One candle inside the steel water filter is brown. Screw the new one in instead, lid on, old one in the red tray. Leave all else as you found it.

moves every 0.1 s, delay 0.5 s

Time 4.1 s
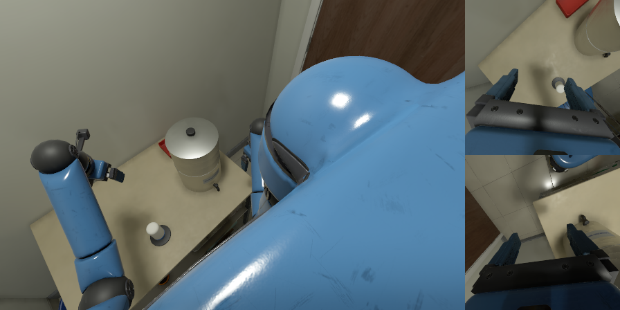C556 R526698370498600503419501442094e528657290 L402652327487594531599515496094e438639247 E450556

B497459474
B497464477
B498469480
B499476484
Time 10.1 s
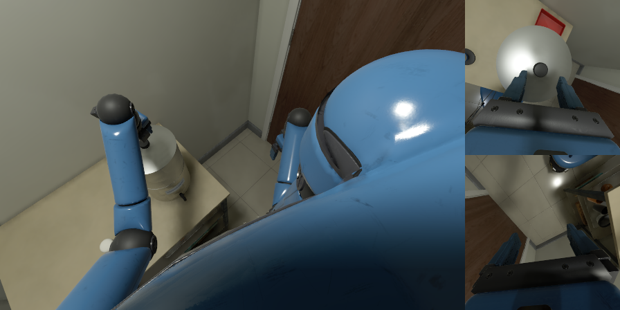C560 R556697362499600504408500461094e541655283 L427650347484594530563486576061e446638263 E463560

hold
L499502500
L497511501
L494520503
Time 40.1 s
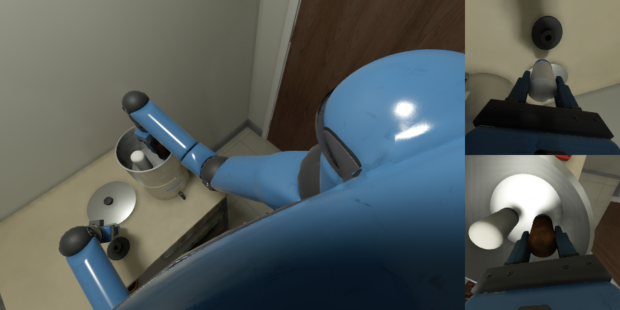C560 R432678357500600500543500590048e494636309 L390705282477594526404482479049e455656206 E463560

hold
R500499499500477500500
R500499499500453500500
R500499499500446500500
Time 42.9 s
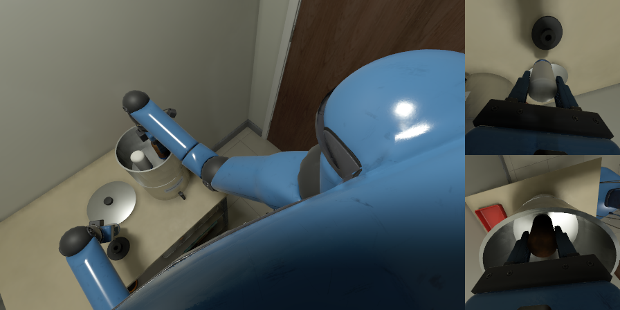C560 R432678357500600500581500441048e494636309 L390705282477594526404482479049e455656206 E463560

R500500498500450500510
R500500498500469500500
R500500498500489500500
R500500499
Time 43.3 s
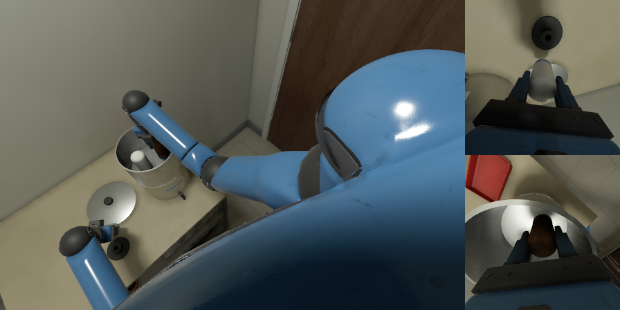C560 R432678357500600500598500521048e494636309 L390705282477594526404482479049e455656206 E463560

hold
hold
hold
hold
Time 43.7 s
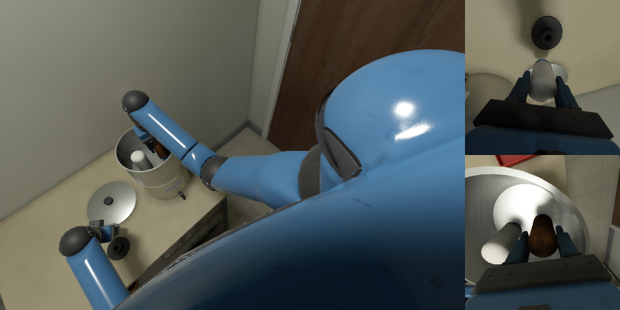C560 R432678357500600500577500564058e494636309 L390705282477594526404482479049e455656206 E463560

R501499501
hold
hold
hold
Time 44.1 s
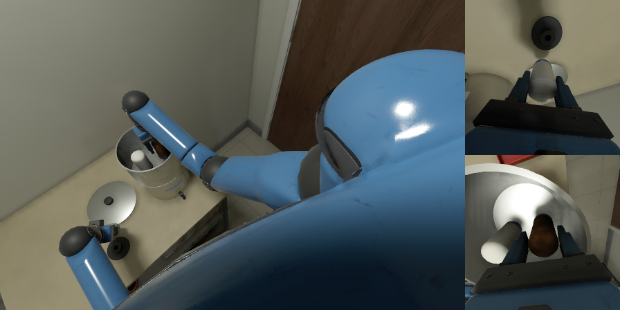C560 R432678357500600500577500564058e494636310 L390705282477594526404482479049e455656207 E463560

R500500500500523500500
R500500500500545500500
R500500499500552500500
R500500499500552500500
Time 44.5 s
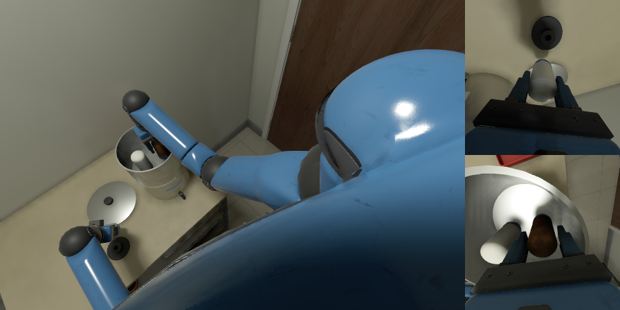C560 R432678357500600500577500564058e494636310 L390705282477594526404482479049e455656207 E463560

R500499500500552500500
R501499500500553500500
R501500500500553500500
R500500500500549500500
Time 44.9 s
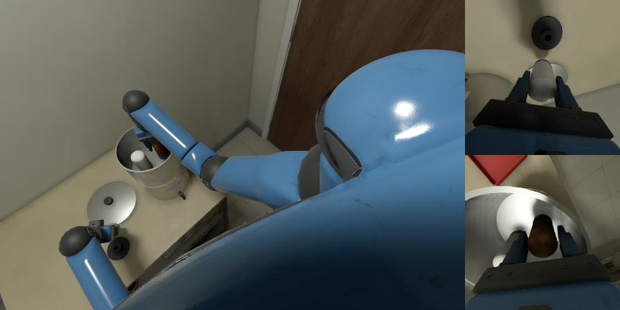C560 R432678357500600500599500515058e494636310 L390705282477594526404482479049e455656206 E463560

R500500500500530500500
R500500499500510500500
hold
R501499500500500500479
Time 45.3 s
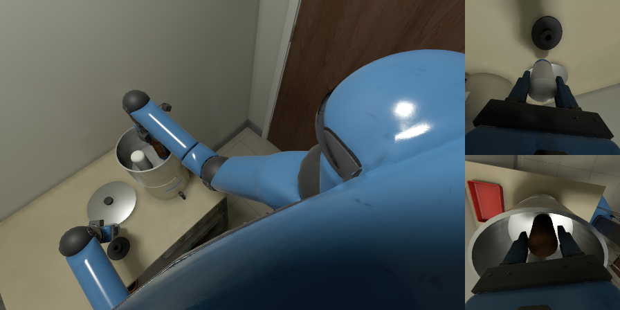C560 R432678357500600500579500439058e494636310 L390705282477594526404482479049e455656207 E463560

R501499500
hold
hold
hold
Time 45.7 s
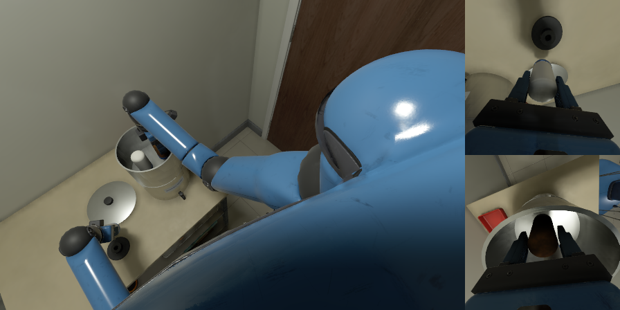C560 R432678357500600500560500420058e494636309 L390705282477594526404482479049e455656207 E463560

hold
hold
hold
hold
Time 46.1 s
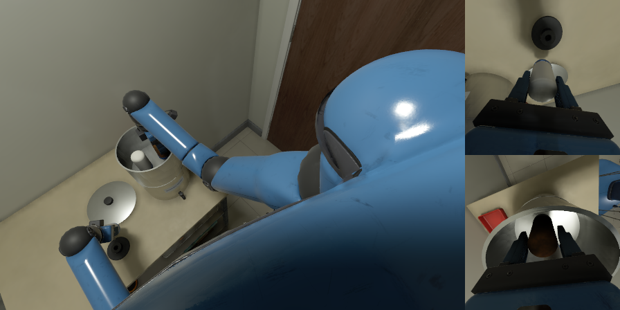C560 R432678357500600500559500420049e494636309 L390705282477594526404482479049e455656207 E463560

hold
R499500499
hold
hold
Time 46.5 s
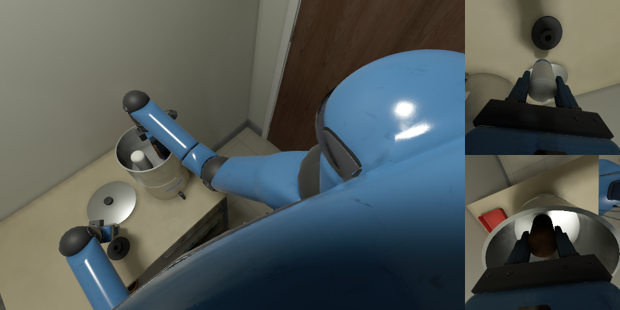C560 R432678357500600500559500420048e494636309 L390705282477594526404482479049e455656207 E463560

hold
R499500499500477500500
R499500499500455500500
R499500499500448500500
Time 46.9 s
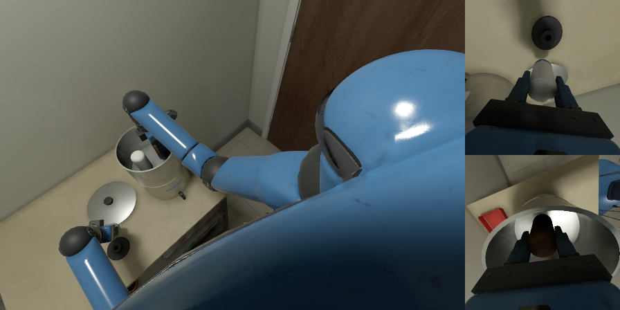C560 R432678357500600500560500420048e494636309 L390705282477594526404482479049e455656206 E463560

R499500499500447500500
R499500499500446500500
R500500499500446500500
R500500499500446500500
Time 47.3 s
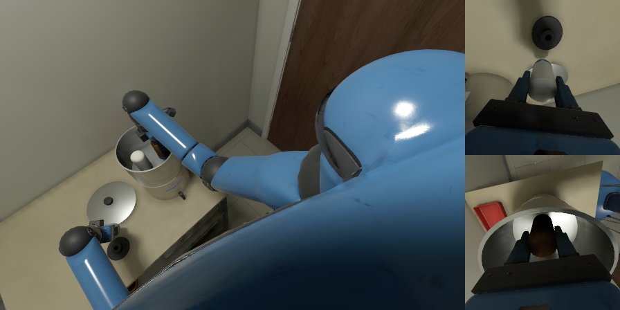C560 R432678357500600500583500444048e494636309 L390705282477594526404482479049e455656206 E463560

R500499499500450500500
R499496499500470500500
R500493500500490500500
R500493500
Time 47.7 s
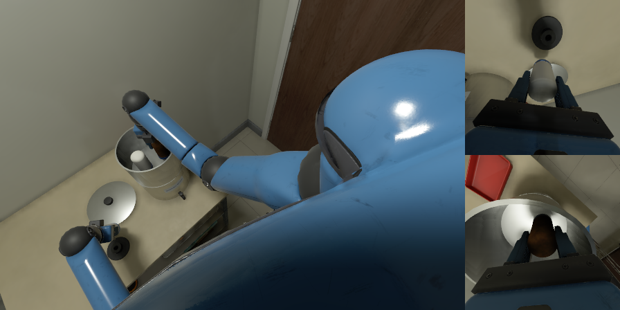C560 R432677357500600500598500522048e494636310 L390705282477594526404482479049e455656206 E463560

hold
hold
hold
R502485498503504503500 L503484509505486496500
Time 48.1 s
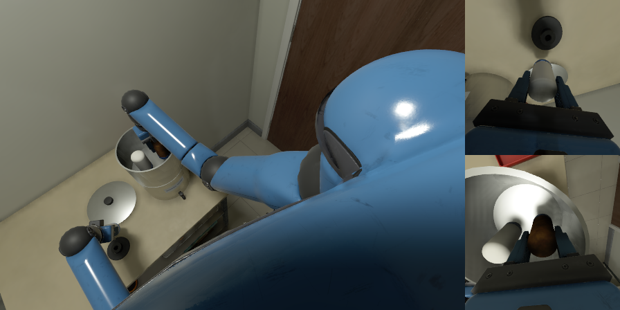C560 R432676357500600500577500564048e494635310 L390705282477594526404482479049e456656206 E463560

R504471496506508507500 L506467519511473493500
R508468494508506511500 L508459523513467491500
R510471493509502513500 L508458524514465489500
R510474493509500512500 L507457524514464487500
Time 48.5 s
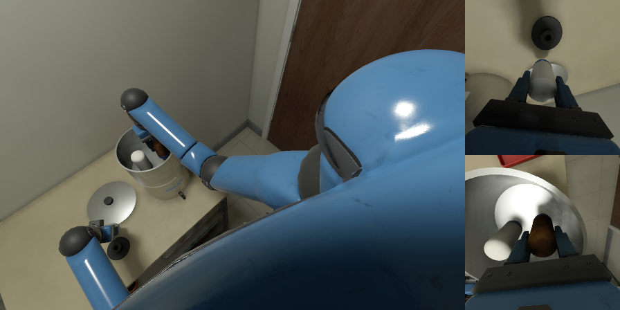C560 R432676357500600500577500564048e493635310 L390705282477594526404482479049e455656206 E463560

R508475495509500511500 L506458524514464486500
R504473504507502509500 L506459525514465486500
R502471515506503507500 L506459525514465486500
R502468527505505506500 L506459524513465484500
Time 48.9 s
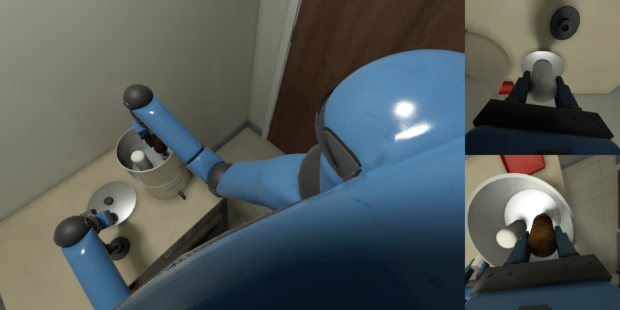C560 R435663355485598512581506558048e500641305 L393689292476592532424502435049e452656210 E463560

R503467537504507505500 L507459525513465483500
R505473543502509504500 L508460526512466483500
R507482547501510502500 L510460527512466482500
R509491550499509499500 L513463530511466481500
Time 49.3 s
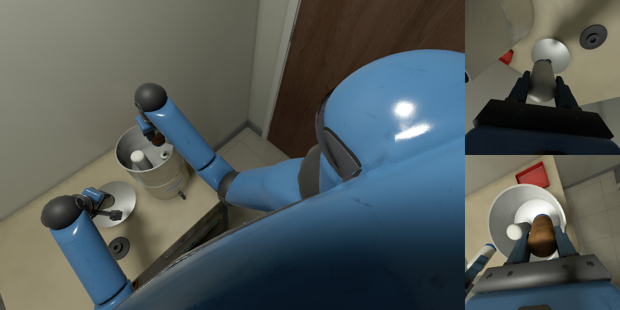C560 R437651357471593523581511557048e504644303 L395670303476589538472531409049e447655220 E463560

R511499550498509498500 L516467532510466480500
R511502550497509498500 L521474536509466479500
R511502549496509497500 L526482539507467478500
R511501544497507498500 L530490539505467478500
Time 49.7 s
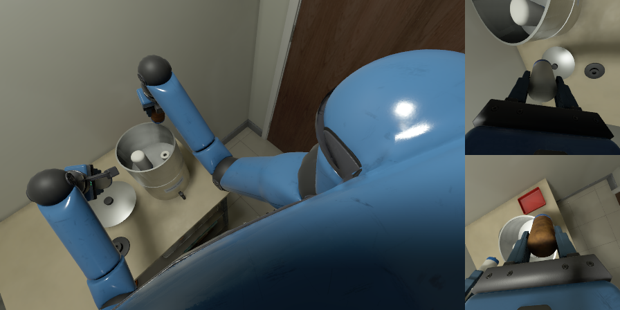C560 R439640376470590530587514547048e500637314 L399652314478588542531548418049e441651234 E463560

R509500535498506499500 L532497538504467478500
R505499519 L531501533502470481500
R502498505 L526502525500475485500
L514501513500485491500
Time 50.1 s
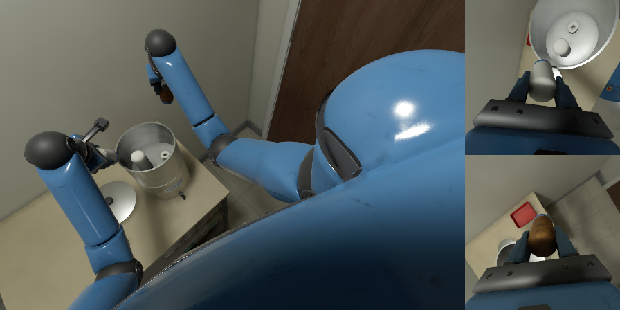C560 R443640398478593529593512534048e498627327 L408641331483589543580538453049e438644250 E463560

hold
hold
hold
R500499499
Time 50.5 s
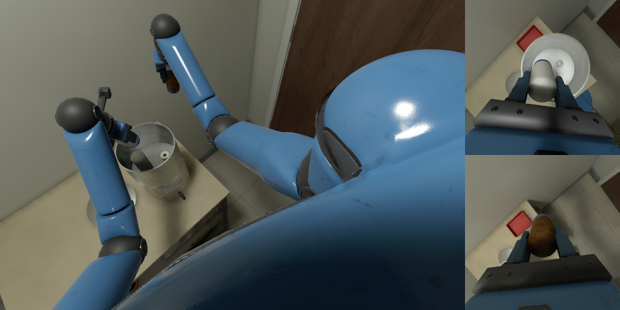C560 R445640408480594528595512528048e498621333 L421641345490591539599513496049e441637261 E463560

L501499500
hold
hold
L501498499
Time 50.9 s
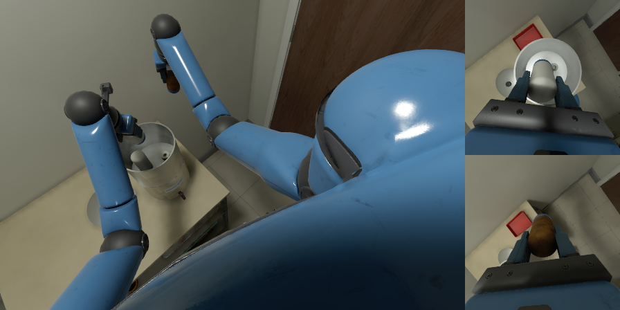C560 R446640408480594528595512528048e498621333 L422641347491591539600510500049e441637262 E463560

hold
hold
hold
L509512506494502498500
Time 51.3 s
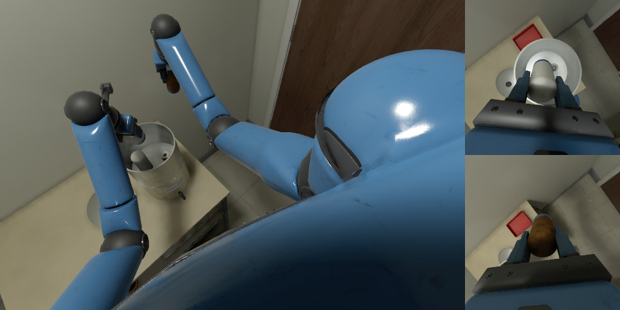C560 R445640408480594528595512528048e498621333 L422641347491591539600510500049e441637262 E463560

L517526513488503497500
L520531516485503497500
L520530516485503497500
L516526513487503498500
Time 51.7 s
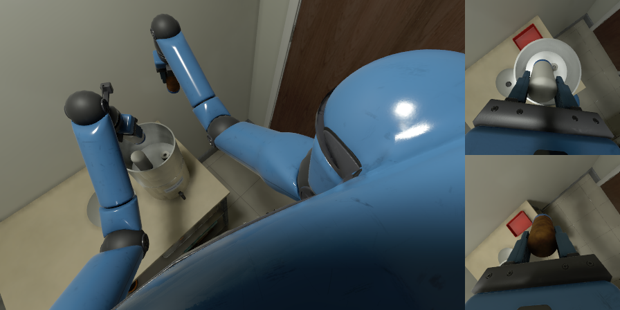C560 R445640408480594528595512528048e498621333 L422641347491591539600510500049e441637262 E463560

L511522509489502498500
L505523505491500498500
L501526503493499499500
L500526503494500499500
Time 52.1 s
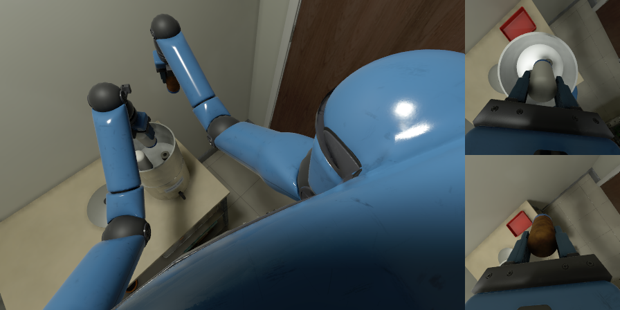C560 R445640408480594528595512528048e498621333 L430654353497598519600504494049e443630271 E463560

L500523502496500500500
L500518501
L500514500500500500500
L500511499
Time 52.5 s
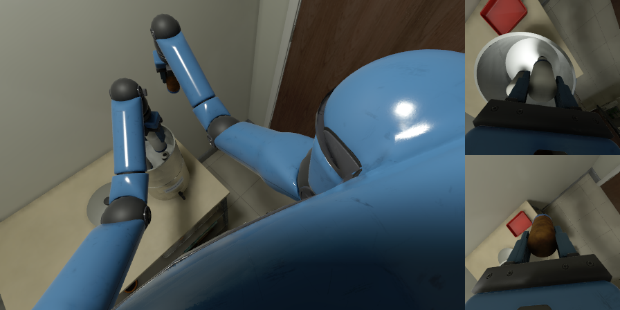C560 R445640408480594528595512528048e498621333 L432666357500600504600500492049e444624277 E463560

L500509499
L500505499
hold
hold
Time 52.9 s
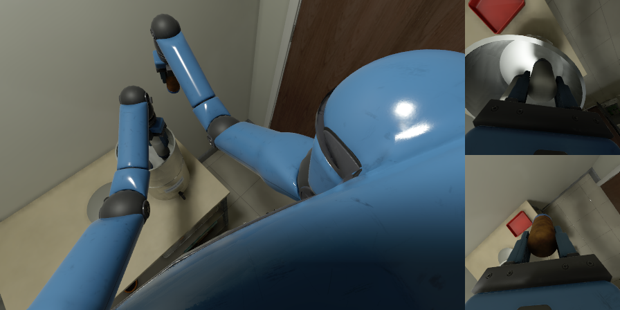C560 R445640408480594528595512528048e498621333 L432675357500600500600500492049e444622278 E463560

L501503499500523500500
L501503499500546500500
L501503499500554500500
L500503499500555500500
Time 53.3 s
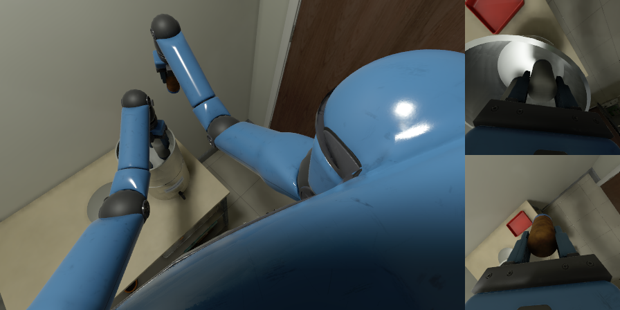C560 R445640408480594528595512528048e498621333 L432677358500600500600500492049e443622279 E463560

L500503499500555500500
L500503499500555500500
L500502499500554500500
L500502499500554500500
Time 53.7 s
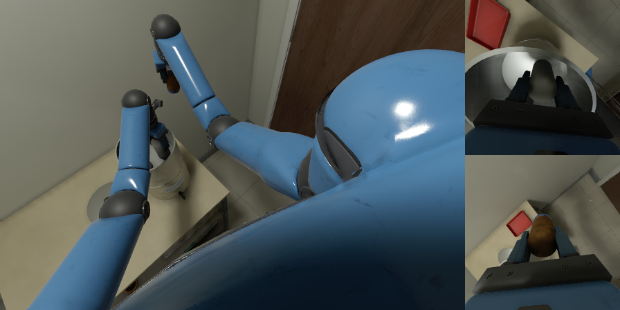C560 R445640408480594528595512528048e498621333 L432677358500600500581500441049e444622279 E463560

L500502499500555500500
L500502499500555500500
L500502499500555501500
L500502500500555501500
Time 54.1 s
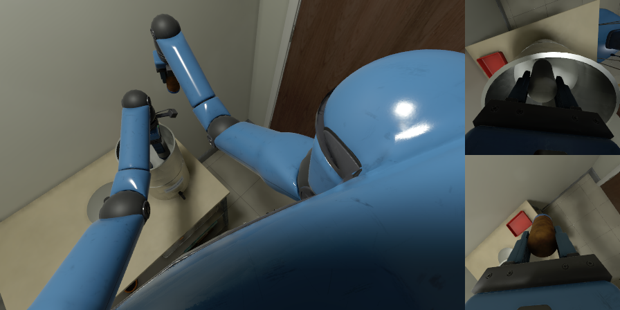C560 R445640408480594528595512528048e498621333 L432677358500600500511500401049e444622279 E463560

L500502500500555500500
L500502500500555500500
L500502500500555500500
L500502500500555501500
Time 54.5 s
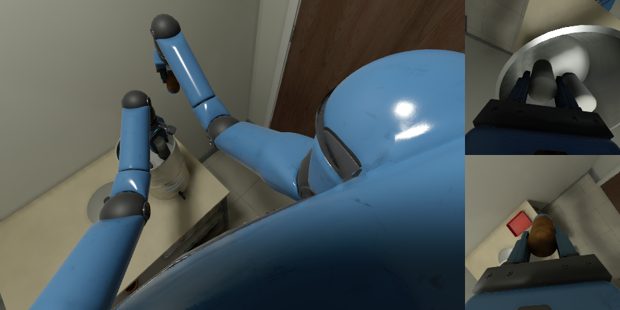C560 R445640408480594528595512528048e498621333 L432677357500600500434500425049e444623278 E463560

L500502500500555501500
L500502500500555501500
L500502500500555501500
L500502500500554501500
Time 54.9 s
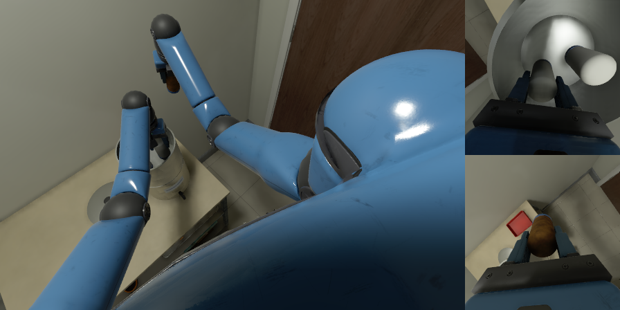C560 R445640408480594528595512528048e498621333 L432677357500600501400500499049e444623278 E463560

L501502500500555500500
L501502500500555500500
L501502500500555500500
L501502500501555500500
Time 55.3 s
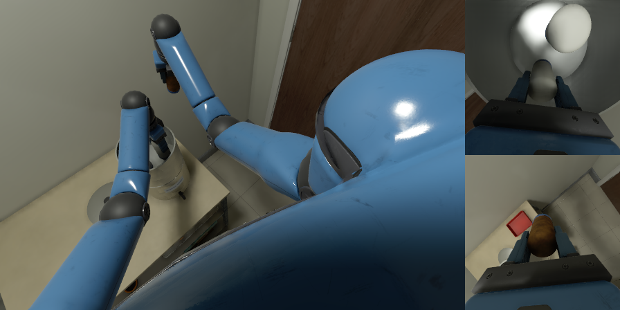C560 R445640408480594528595512528048e498621333 L432677357500600500433500574049e443623278 E463560

L501502500501555500500
L501502500501555500500
L501502500501555500500
L501503500500551500510
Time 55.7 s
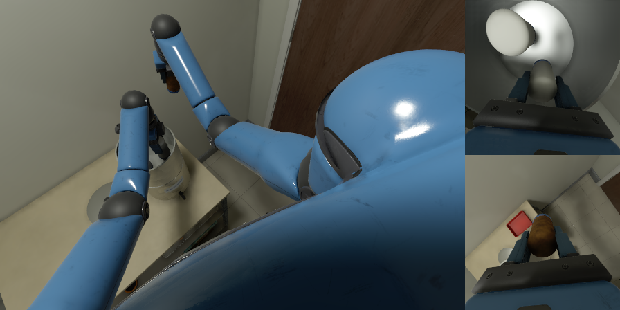C560 R445640408480594528595512528048e498621333 L432677358501600500509500600049e443622279 E463560

L501503500500531500509
L501502499501511500500
hold
L500500500500500500500
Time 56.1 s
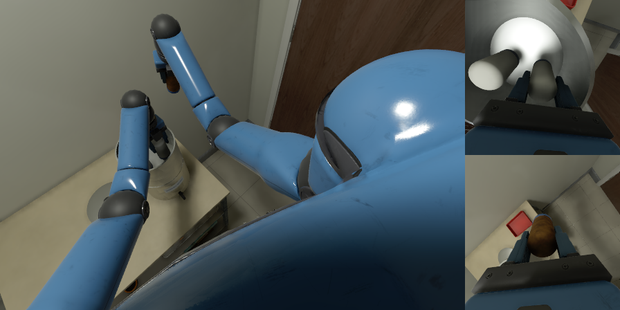C560 R445640408480594528595512528048e498621333 L432678358500600500580500560049e443622279 E463560

hold
hold
hold
hold
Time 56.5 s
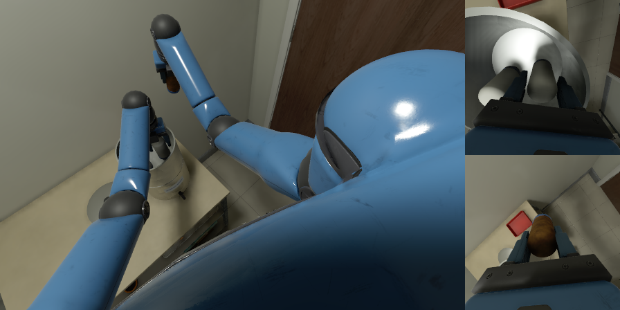C560 R445640408480594528595512528048e498621333 L432678358500600500594500535058e444622278 E463560

hold
L500500500
hold
L500500500500488500500
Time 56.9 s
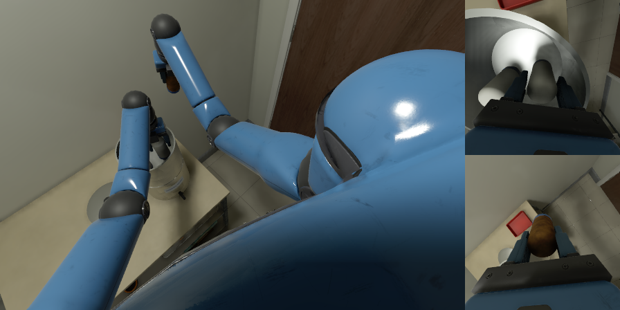C560 R445640408480594528595512528048e498621333 L432678358500600500594500535058e443622279 E463560

L500499499500466500500
L501499499500451500500
L501500499500446500500
L500500500500445500500
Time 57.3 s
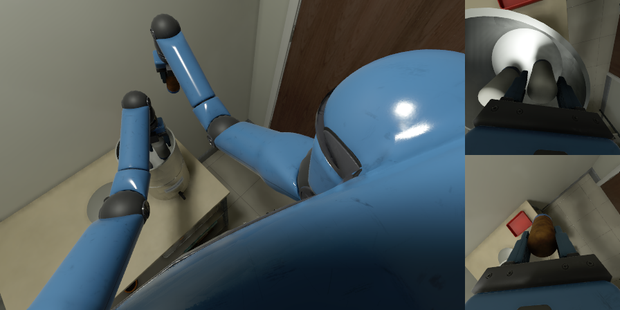C560 R445640408480594528595512528048e498621333 L432678358500600500594500535058e444622278 E463560

L500499500500446500500
L500499499500446500500
L500500499500446500500
L500500499500446500500
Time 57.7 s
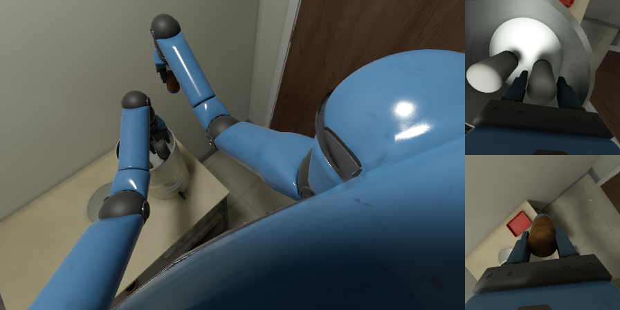C560 R445640408480594528595512528048e498621333 L432678358500600500552500585058e444622278 E463560

L500499500500446500500
L501499500500446500500
L501499500500446500500
L500500499500446500500
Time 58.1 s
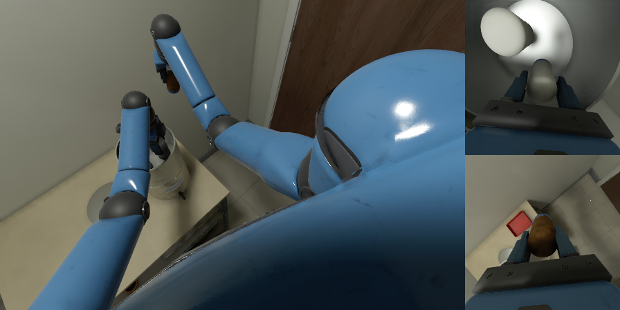C560 R445640408480594528595512528048e498621333 L432678358500600500472500596058e444622278 E463560

L500500499500446500500
L500500499500446500500
L500499499500446500500
L501499499500446500500
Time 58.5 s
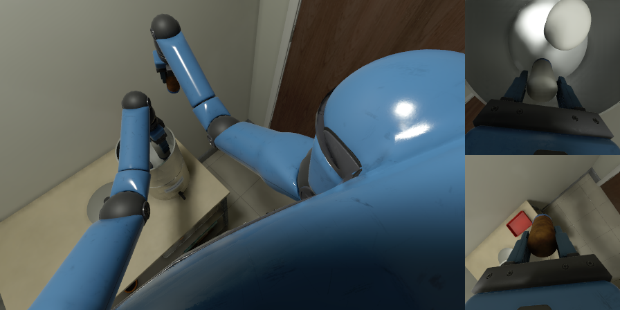C560 R445640408480594528595512528048e498621333 L432678358500600501410500543058e444622278 E463560

L501499500500446500500
L500500500500446500500
L500500499500446500500
L500500499500446500500
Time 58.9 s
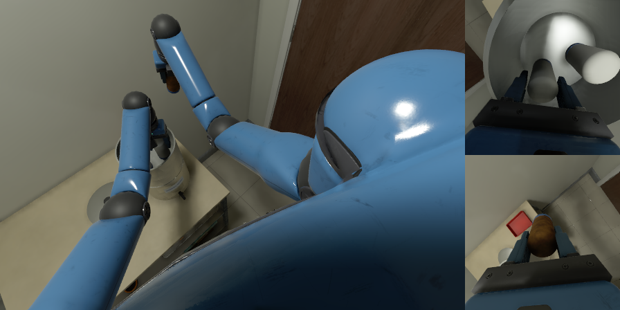C560 R445640408480594528595512528048e498621333 L432678357500600500407500462058e444622278 E463560

L500499499500446500500
L500499499500446500500
L501499500500446500500
L501500500500446500500
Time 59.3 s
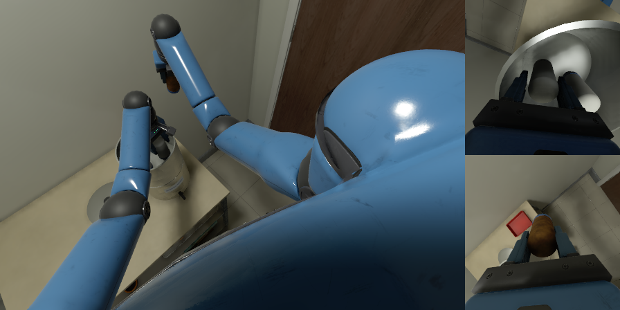C560 R445640408480594528595512528048e498621333 L432678357499600500466499406058e444622278 E463560

L500500500501446500500
L500499499501446500500
L501499499500446500500
L500500499499458500500
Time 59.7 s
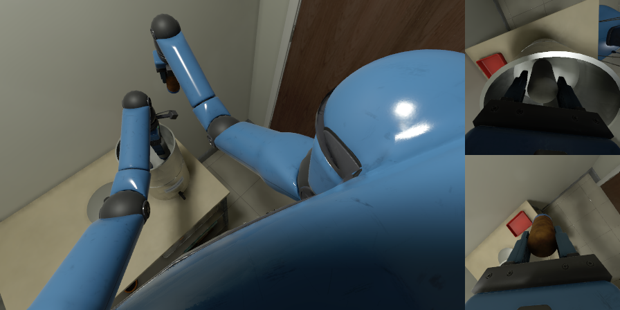C560 R445640408480594528595512528048e498621333 L432678357500600499547499412058e444622279 E463560

L500500500500481500500
hold
L501499499500500500500
L500499499500500500480
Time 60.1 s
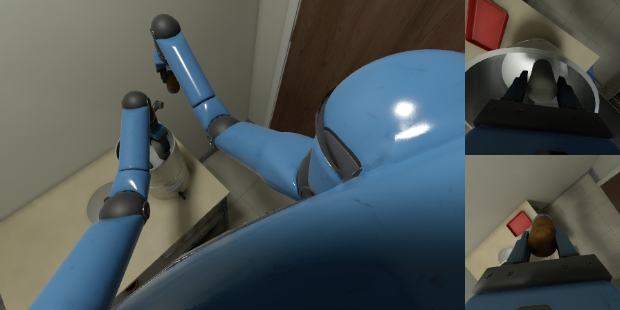C560 R445640408480594528595512528048e498621333 L433678357501600500597499476058e444622278 E463560

hold
hold
hold
hold
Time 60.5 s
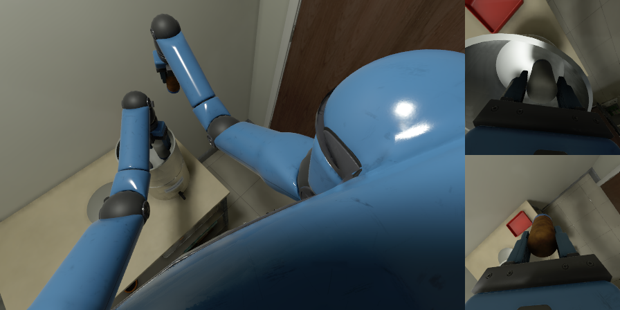C560 R445640408480594528595512528048e498621333 L433678357501600500600499493058e444622278 E463560

hold
hold
hold
hold
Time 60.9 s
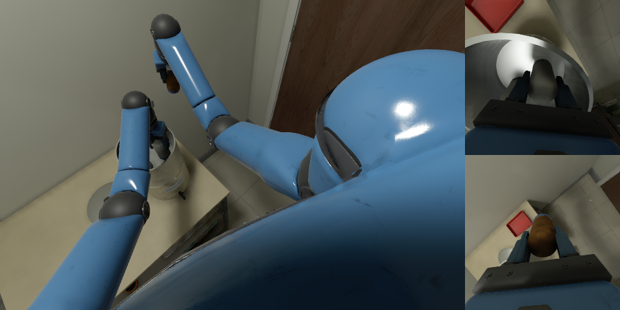C560 R445640408480594528595512528048e498621333 L432678357501600500600499493048e444622278 E463560

hold
hold
hold
L500500499500523500500
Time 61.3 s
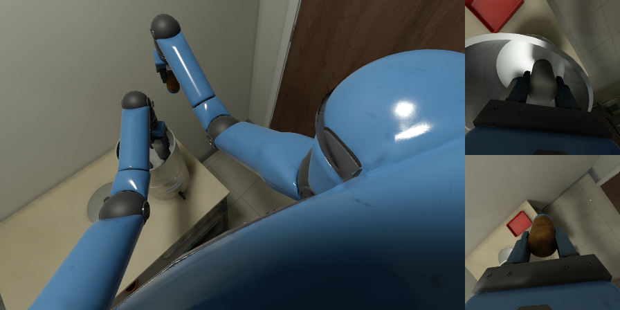C560 R445640408480594528595512528048e498621333 L432678357501600500600499493048e444622278 E463560

L500500499500546500500
L500500499500553500500
L500500499500554500500
L500500499500555500500
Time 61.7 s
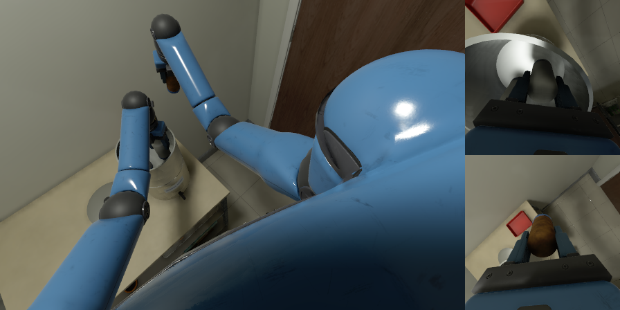C560 R445640408480594528595512528048e498621333 L432678357501600500600499493048e444622278 E463560

L500500499500554500500
L500500499500554500500
L500500499500554500500
L500500499500554500500
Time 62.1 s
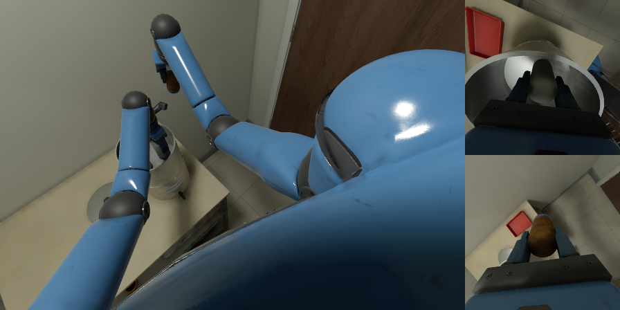C560 R445640408480594528595512528048e498621333 L432678357500600500567499426048e443622278 E463560

L500500499500554500500
L500500499500554500500
L500500500500554500500
L500500500500555500500
